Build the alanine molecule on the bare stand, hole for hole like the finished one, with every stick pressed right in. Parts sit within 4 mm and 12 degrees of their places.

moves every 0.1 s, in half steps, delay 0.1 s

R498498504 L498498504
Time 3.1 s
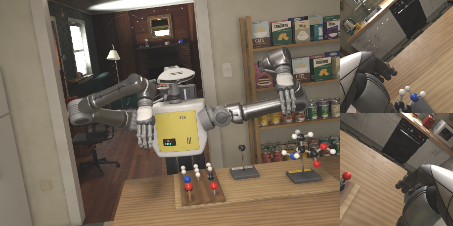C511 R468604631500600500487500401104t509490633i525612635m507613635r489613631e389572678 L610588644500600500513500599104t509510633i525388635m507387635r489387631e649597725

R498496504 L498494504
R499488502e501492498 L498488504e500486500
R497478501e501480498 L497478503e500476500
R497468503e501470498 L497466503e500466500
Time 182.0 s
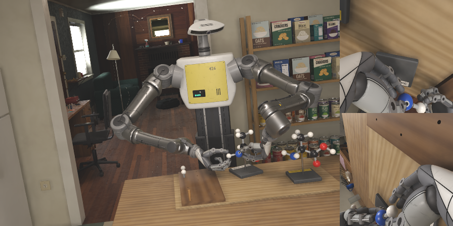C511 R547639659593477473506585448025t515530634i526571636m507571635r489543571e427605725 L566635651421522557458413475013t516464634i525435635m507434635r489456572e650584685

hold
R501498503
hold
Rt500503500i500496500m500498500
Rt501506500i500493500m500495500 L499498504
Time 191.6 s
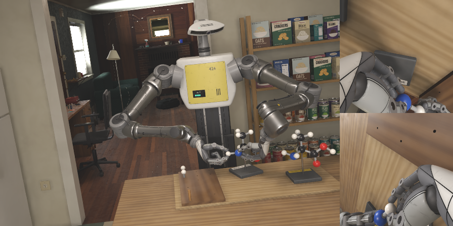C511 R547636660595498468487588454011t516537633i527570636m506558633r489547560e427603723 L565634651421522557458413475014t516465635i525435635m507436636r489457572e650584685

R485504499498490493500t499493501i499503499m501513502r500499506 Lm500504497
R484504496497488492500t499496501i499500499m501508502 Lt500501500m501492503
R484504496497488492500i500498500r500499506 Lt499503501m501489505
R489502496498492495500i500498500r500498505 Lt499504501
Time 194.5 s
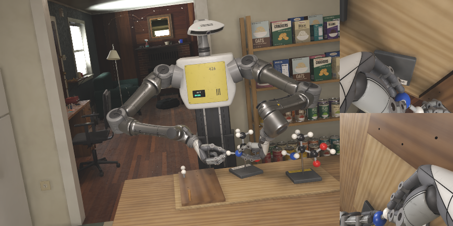C511 R545635659596500473487588454000t517543633i525558635m507556633r489545565e424595720 L565634651421522557457413475015t516465634i525435635m507432636r489457572e650584685

Rt500502500
Rt500502500 Lt500499500m499506498
R510496502 Lt500498500
R512496502t500502499 L493496506m499507497
R515496501t500502499 L491496507t500498499m500508497
R517494500t500502499 L488496508
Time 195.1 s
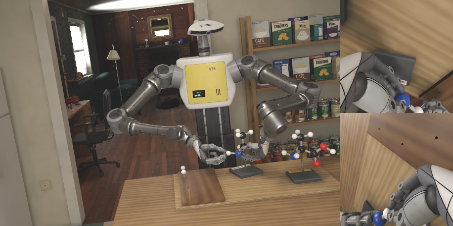C511 R545635659596500473487588454000t517542633i525558635m507556633r489545564e424596720 L564634651421522557457413475016t516465635i525435635m506432637r489457572e650584685

R520494499t500503499r500501499 L486498508m500509497
R522494500t500503499 L484498509i501500500m500510496
R524494499t500503499r500500501 L481496510
R525494497t500503500 L481496510t501497500m500511496
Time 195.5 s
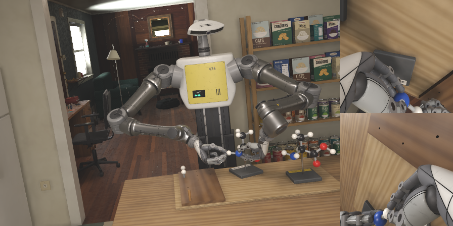C511 R546635659596500473487588454000t517542633i525558635m507556632r489546564e425596719 L564634651421523557457413475017t516465634i526434636m506431636r489457572e649584685

R522496498t500503500 L483498511i499501500m500508497
Rt500503500 Lt501492498i499503499m500507498r500500499
Rt500503499 Lt501488496i498506498m500508497r500500497
R514496503t500503499 L489496506t501487496m500509497
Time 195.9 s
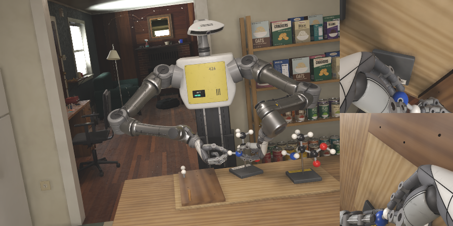C511 R547635658596500473487588454000t517542633i525558635m507556632r489545565e426596719 L563635652421523557457413475019t516466635i526433636m506429636r489457571e649585685

R507496505t500503499 L496496505t501487496i498508498r500500497
R502496505t500503499 L500496504t501487496m500511497r500500497
R500496506t500502500 L503496503t501486496i498509498r500500497
Rt500502500 L503496503t501484495i498509497m500511496r500500497
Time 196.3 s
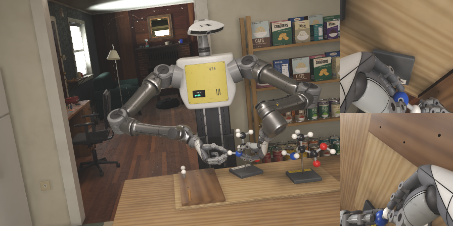C511 R546635659596500473488588454000t517543633i525558635m507556633r489545565e425596719 L564634651421522557457413475018t516465634i526433636m506429636r489457567e649585685

R500498504 Lt501483495i498509497m500511496r500499497
Rt500502499 Lt500490497i499505498m500509496
Rt500502499 Lt500494498m500507497
Rt500503499m500499500r500500499 Lt500493498r500499499
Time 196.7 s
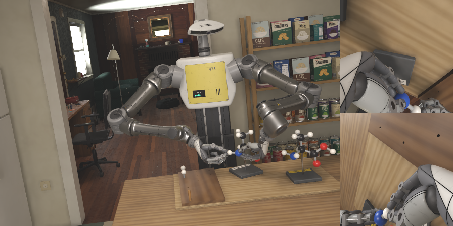C511 R546635659596500474488588454000t517542633i525558635m507557634r489545565e425596719 L564634651421522557458413475011t517461633i525437635m507431636r489456564e650584685

R499496504t499500500i500501500m500503501r500499501 L500496504t500496499i500501500m500506498r500500501
Rt499493501i501508501m500509502r500499504 L501496503t499502500i500498500m500503498r500501505
R499496504500500504500t498489502i501513501m500513502r500499506 L504496501t499506501i500495501m500501499r500502507
R499494502502500507500t498488502m500511501 L504496500t499507501r500501506
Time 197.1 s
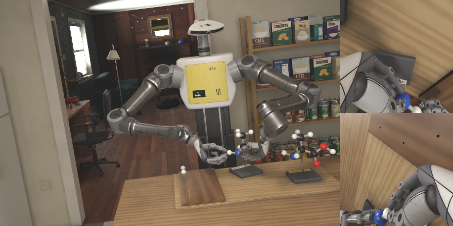C511 R546635659596500474487588454006t517540633i525562635m507562635r489544567e425596719 L565634651421522557458413475011t517462633i525437635m507432635r489456566e650584685

R503494499503500510500t499492501r500500503 L507496498t499506501m500499500
R505494498503500510500t500497500 L508496497t500502501
R510496497502500507500 Lr500500501
R511496498500500504500 L503496499t500499500
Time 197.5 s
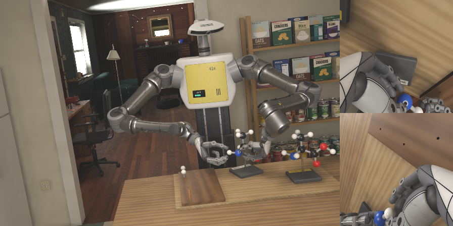C511 R547634659596507474482588455024t515530635i526570636m507571636r489544571e426594717 L566634650421522557458413475020t515468635i525432636m507432635r489457571e650584685

R509498499 L502498501
R506498500
hold
R501498503
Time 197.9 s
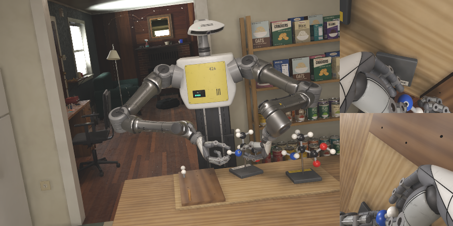C511 R548634658596508474481587455024t515530634i526570636m507571636r489544571e428594715 L567634650421522557458413475019t516467634i525432636m507432635r489457571e650584685

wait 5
R497500503
hold
hold
hold
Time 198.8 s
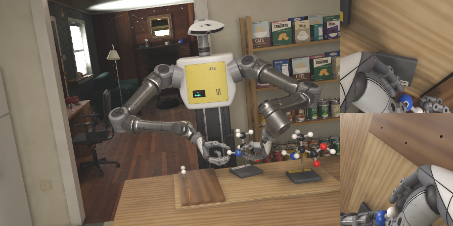C511 R548634658596508474481587455024t515530634i526570636m507571636r489544571e428594715 L566634650421522557458413475019t516467634i525432636m507432635r489457571e650584685

R500498504t501505500i500496500m500496500
Rt501506500i500494500m500495500
Rt501506500i500494500m500495500
R501498503t500503500i500494500m500494500
Rt500504499i499498499m500498499
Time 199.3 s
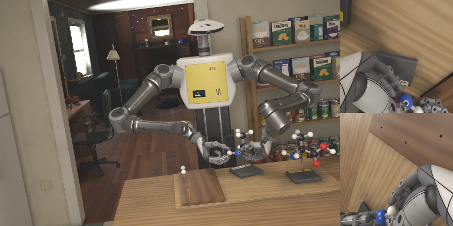C511 R548634658596508474481587455016t516534635i526566636m507567636r489544571e428594715 L567634650421522557458413475019t516467634i525432636m507432635r489457571e650584685

R501496503501498503500t501510497i499495498m500495498r500500498
R502490501506496513500t502517494i498493497m500493496r500500497
R503484499509492523500t502518494i498491497m499491496r500500497e515430450
R504482495510490530500t502518494r500500497e521420444
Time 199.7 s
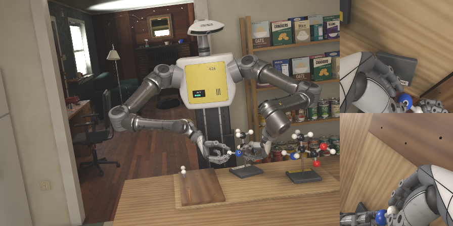C511 R548634658596514476476587457014t516536634i526565636m507566636r489544569e428591713 L566633650421522557458413475019t516467634i525432636m507432635r489457571e650584685

R504480495512490530500t501517495i498490497m499490496r500500497e529424447 L499498502
R503480497512488530500t501517495r500500497
R503482497511488528500t501516495r500500497
R503488499506492517500t501517495r500501497
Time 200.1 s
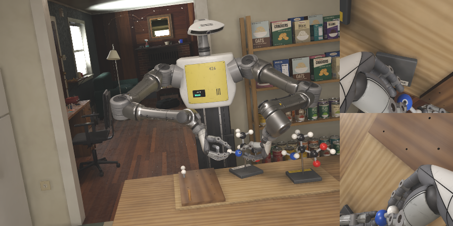C511 R549631657592536485461584462013t516536634i526565636m506566636r489544566e433576703 L566634650421522557458413475019t516467634i525432636m507432635r489457571e650584685

R502494501502498507500t501517495m500491496r500501497
R500500504t501517495r500501497
R500500506497500497500t501517494
R500502506t501517494r500501498
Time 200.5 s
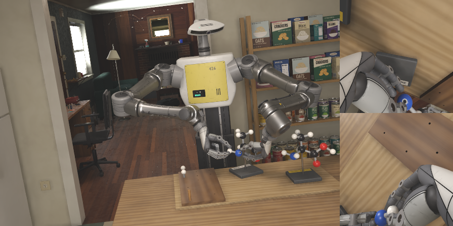C511 R549630657590541487458582462013t516537634i526565636m506566636r489545562e436571700 L566633650421522557458413475019t516467634i525432636m507432635r489457571e650584685

R500502506497502497500t501516494
Rt500516495r500501499
Rt500516495
Rt500516495
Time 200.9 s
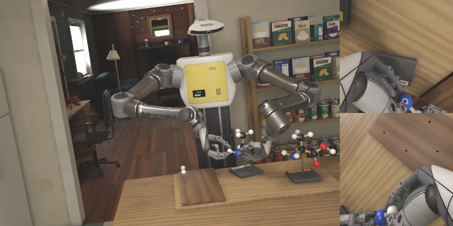C511 R549631657591539486459583461013t516536634i526565636m506566636r489546560e435573701 L566633650421522557458413475019t516467634i525432636m507432635r489457571e650584685

Rt500516495
Rt500513496i499493497m500493497 L501496503t500498500i500502500m500501501
Rt500504499i500497499m500498499 L508492497i500501500m500500501
Rt500499500i500501500m500501500 L518484492500498500500t501491498i500505499m500503499r500500499
L526472488501492498500t500499500i500501500m500502500r500499500
Rt500499500i499501500m500501500 L532458489499488497500t500495499i500503499m500503499
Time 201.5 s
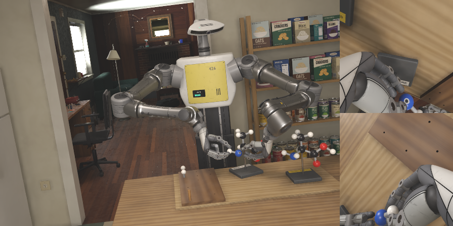C511 R549631657591539486459583461015t516536634i526566636m506567636r489546560e435573701 L568632649421522557458413475015t516464634i525434635m507433635r489457571e651583685

Rt500499500i500501500 L539438487501482496500t500491497i499505498m500506498r500500497
R499498504t500497500i500503500m500503500 L546422486503478497500t500502500i500499500m500501500r500501500
R490494505t499494500i500506500m500506500r500499503 L550414491506474496500t499505501m500499501
R479490505t499496500i499506499m500506499r500498506 L551416500508470497500r500500502
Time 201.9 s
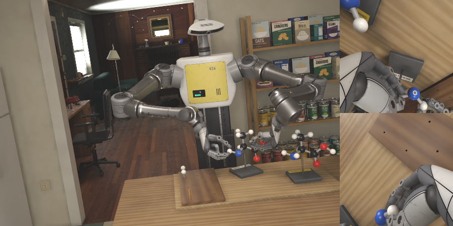C511 R549631657591539486459583461018t516534634i526568636m506568636r489546560e435573701 L576620645415524546459414469003t518457632i525439634m507438634r489457569e659575688

R473488505501496498500i500503500m500502500r500498508 L549430519512466496500
R472490500504490495500m500499500r500498507 L546448537514466497500
R482498491510482491500i500499500r500499505 L539470555514466497500
R492506482515478489500 L535490571514464497500e566456574
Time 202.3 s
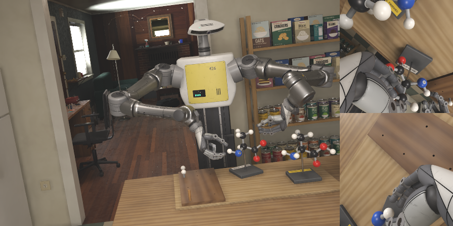C511 R544629658592538489461584461027t515530634i526573636m506573636r489544568e430571703 L586606647407524526466418453013t516464634i525435635m507435635r489457571e672565697

R499510474516474487500 L531504580514466497500
R504510474516472485500r500500501 L527512585513466499500
R505510476516472485500 L515518583515466499500
R508510479516472485500 L504526572516466498500
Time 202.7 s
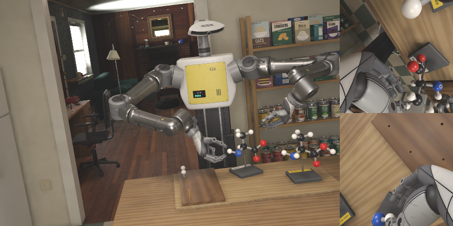C511 R544631653595530510475591466026t515530634i525572635m506572636r489543571e431578704 L593606662403525503479424438013t516464634i525435635m507435635r489457571e686554715

R510510480516472485500 L486538553514466497500
R513510483515474484500 L472544534513466499500
R512510490514476486500 L464546516513468499500
R511510494511478487500 L459542506511472500500e496522483
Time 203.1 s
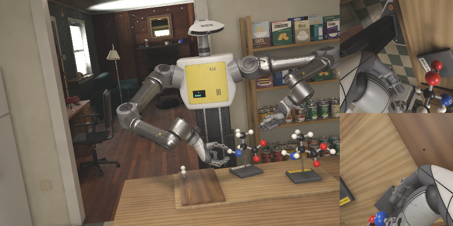C511 R546633650593517533492596474026t515530634i525572635m506572636r489543571e441588703 L591613672405527481495432427013t516464634i525435635m507435635r489457571e691549725

R511510494511480489500 L456538503509476499500
R513510494512480490500 L459536501509478499500e473464447
R513512494514478490500 L462534498507480498500e461438429
R513512494513478488500 L468528494505484498500e459448433
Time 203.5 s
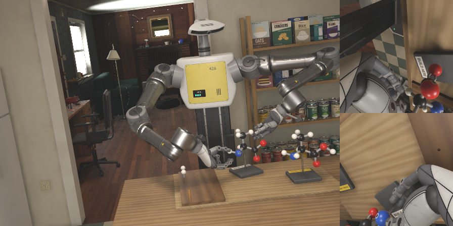C511 R549635648587505548503599483026t515530634i525572635m506572636r489543571e453593699 L583622672410529466509438422013t516464634i525435635m507435635r489457571e688548720

R513512494513478488500 L476522495505488498500e466470449
R511510498510482491500 L487512501503492497500e476488467
R508504501506488496500 L495502502e490492486
R503500503503494499500 Le495500492
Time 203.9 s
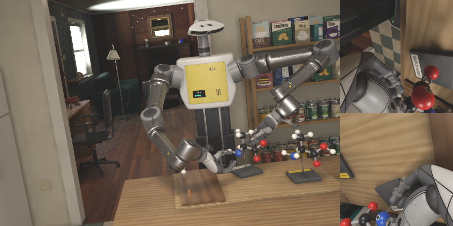C511 R551637647579493561513599494026t515530634i525572635m506572636r489543571e470595695 L578627670414531459516440422013t516464634i525435635m507435635r489457571e682540710

hold
hold
hold
hold
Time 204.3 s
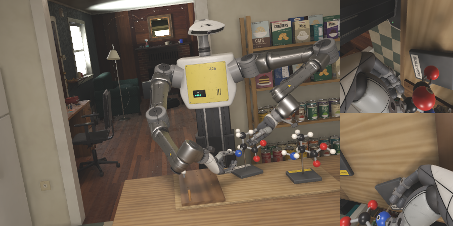C511 R552637647577492563514599496026t515530634i525572635m506572636r489543571e475594694 L578627670415531458516440422013t516464634i525435635m507435635r489457571e681540709

hold
hold
R498496506
hold
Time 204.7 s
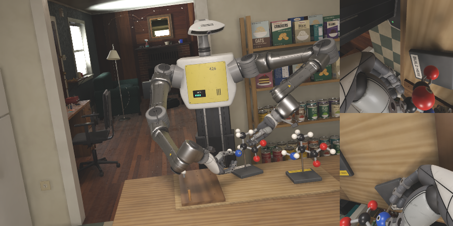C511 R552637647577492563514599496026t515530634i525572635m506572636r489543571e474594694 L578627670415531458516440422013t516464634i525435635m507435635r489457571e681540709

hold
hold
R505494510t501503500i500497500m500497500 L492500499
R509492516t501505500i500495500m500494500 L483502494
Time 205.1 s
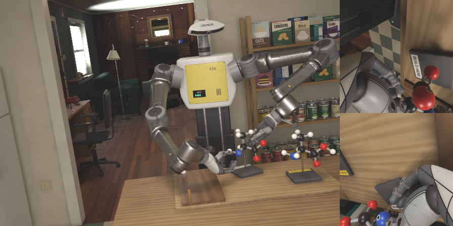C511 R552637647577492563514599496026t515530634i525572635m506572636r489543571e474594695 L578627670415531458516440422013t516464634i525435635m507435635r489457571e681540709

R512492520t501505500 L479504492e479506471
R511494517t500502500m500499500 L480504490e482504474
R508494514t501508498i500496499m500496498r500500499 L486502492e486502480
R505494510t500501500i500499500m500499500r500501500 L491500495e489506485
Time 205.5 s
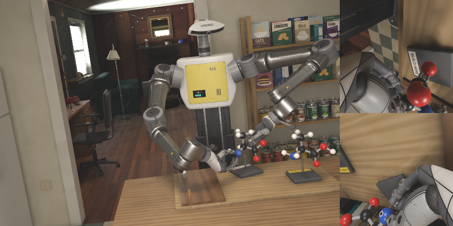C511 R554636650577492563514599496016t516534634i525567635m506567636r489543571e471595695 L575629668415531459516440421013t516464634i525435635m507435635r489457571e679540705

R505496510t500504499i500498500m500497499 L494500498e495506492
R503496508t500509497i499495499m500495498r500501498 L494502500e495506492
R502494507t499500500i500499500m500499500r500499500 L494500498e495502492
R503494510t499496501m500501500r500499501 L493500495e495508492
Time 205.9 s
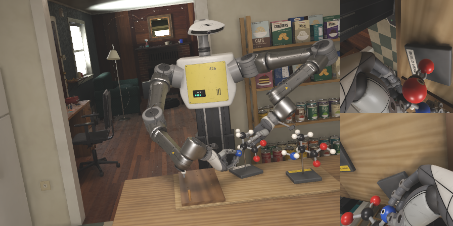C511 R555636651577492563514599496009t517539633i525564635m506565635r489544571e470595696 L574629667415531459516440421013t516464634i525435635m507435635r489457571e677540703

R505494510t499494502i501503501m500501501 L491500495e492506488
R506494511t499495502 L492502493e492506488
Rt499496501 Le490506488
Rm501498500 L495500496
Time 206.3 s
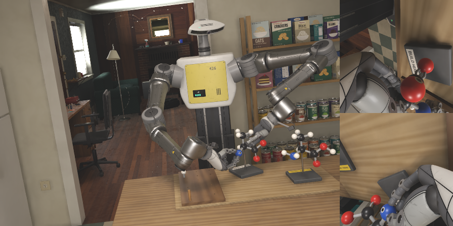C511 R556635652577492563514599496015t516536634i526566635m507567636r489543572e470595696 L573629666414531459516440421015t516465634i525435635m507432636r489457571e677540702

Rt500501500
Lt500498500i501500500m500504499
Rm500497499 Lm500505499
Rt500501499i499499500
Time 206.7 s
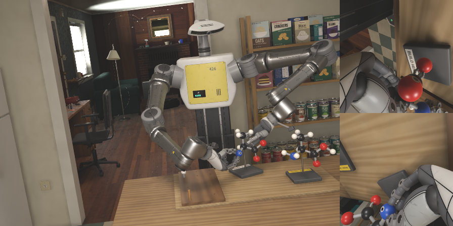C511 R556636652577492563513599496016t516535635i526566636m507567636r489543572e469596696 L573630666414532459516440421016t516465634i526434635m507432636r489457571e676540702

R503496508m500496499 Lt500498500i500501500m500506499
R505496508
R507496509i499498500 L495498496t500497500m500507498
R509496510m500496498 L493500495
R508494512 L492500493t501497499m500507497
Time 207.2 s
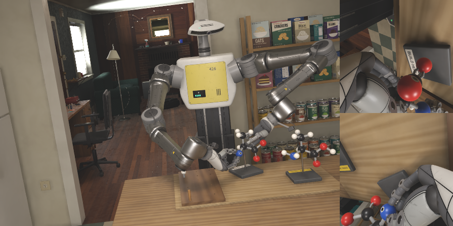C511 R556636652578492563513599495015t516535634i526566636m507567636r489543572e469596696 L573630666414532459516441421015t516465635i526435635m507432636r489457571e676540702

R510492512m499495498 L490500492i499500500m500508497
R510492514 L491502490t501496499
R510492514501498496500 L489502489m500509497
Rt500501501
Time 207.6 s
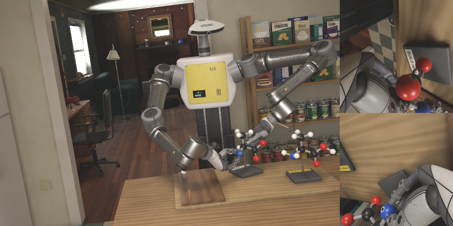C511 R556636652578493562513599495015t516535634i526566636m506566635r489543572e469596696 L573630666414532459515441421016t516466635i525435635m507432636r489457571e676541702

L491500490t501495499m500510498
R506492511i499497499 L494498493
R504494506m501495498 L496496499m500511497
R498498499t500502499 L500494504t501494498
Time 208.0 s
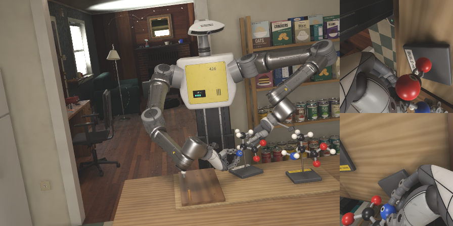C511 R556636652578492562514599496015t516535635i526566635m506566636r489543572e469596696 L573630666414532459515441421016t516465635i525435635m507432636r489457571e676541702

R493502495m501495498 L505492508i501500500m500511496
R493500497 L505494508m500511495
R496498500i500501500m500499500 L502496505
Rt500499500m500503501 Lt500502501m500501500
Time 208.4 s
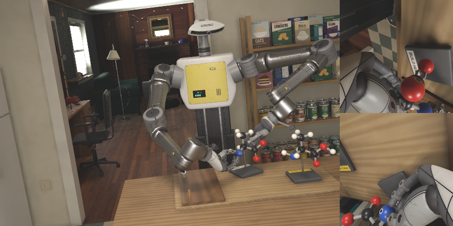C511 R556636651577491563515599496009t516537634i525563635m507561634r489543572e471596695 L574629667415531459516440422005t517460633i526435635m507443632r489457571e677540703

Rm500504501 Lt499504501m500493503
Ri501501500m500503501 Li499500500m500492503
Lm500493502
R494500500 L502496507t499503500i500498500m500494501
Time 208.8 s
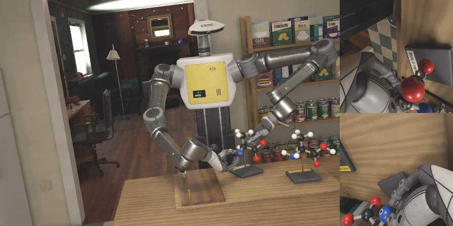C511 R555636650577491563515599496013t516536634i525565635m507565635r489543572e471596695 L574629667415531458516440422012t516464634i526435635m507437635r489457571e677540704

R486502492 L508492514500502500500t499506500i500494500m500493500
R472502489500504500500 L510490525498508499500t498509500i500491500m500491500
R456502492500510500500 L505490538494516498500t498510500i500490500m500490500
R437502497503516499500 L491490546491524495500e492484493
